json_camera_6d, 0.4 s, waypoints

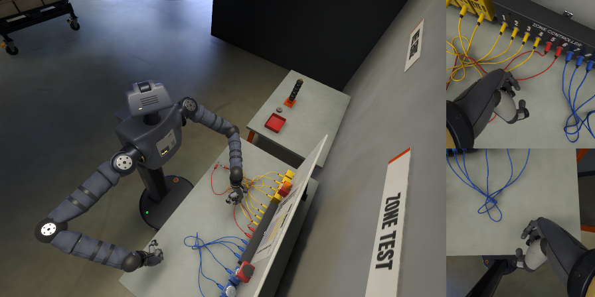R -324 492 1046, -3 -27 96, 35 90 26, 13, tips 17 27 106, 17 67 108, 6 43 74, -10 40 66, -21 39 60. L 45 331 1227, -55 80 23, -71 -30 -64, 13, tips 17 -27 106, 17 -67 108, 6 -43 74, -10 -40 66, -22 -39 59. Base. Camera 1311, 11 -56 -82
{"right": {"position": [-0.324, 0.492, 1.046], "rotation": [0.935, -0.348, -0.068, 0.353, 0.898, 0.261], "gripper": 0.013, "thumb": [0.017, 0.027, 0.106], "index": [0.017, 0.067, 0.108], "middle": [0.006, 0.043, 0.074], "ring": [-0.010, 0.040, 0.066], "little": [-0.021, 0.039, 0.060]}, "left": {"position": [0.045, 0.331, 1.227], "rotation": [0.443, 0.521, -0.730, -0.706, -0.300, -0.642], "gripper": 0.013, "thumb": [0.017, -0.027, 0.106], "index": [0.017, -0.067, 0.108], "middle": [0.006, -0.043, 0.074], "ring": [-0.010, -0.040, 0.066], "little": [-0.022, -0.039, 0.059]}, "base": [0.000, 0.000, 0.000]}

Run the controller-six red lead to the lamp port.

{"right": {"position": [-0.325, 0.492, 1.046], "rotation": [0.935, -0.348, -0.067, 0.353, 0.899, 0.260], "gripper": 0.014, "thumb": [0.017, 0.027, 0.106], "index": [0.017, 0.067, 0.108], "middle": [0.006, 0.043, 0.074], "ring": [-0.010, 0.040, 0.066], "little": [-0.021, 0.039, 0.060]}, "left": {"position": [0.045, 0.298, 1.250], "rotation": [-0.030, 0.542, -0.840, -0.757, -0.561, -0.335], "gripper": 0.013, "thumb": [0.017, -0.026, 0.107], "index": [0.017, -0.066, 0.108], "middle": [0.006, -0.043, 0.074], "ring": [-0.011, -0.039, 0.066], "little": [-0.021, -0.039, 0.059]}, "base": [0.000, 0.000, 0.000]}
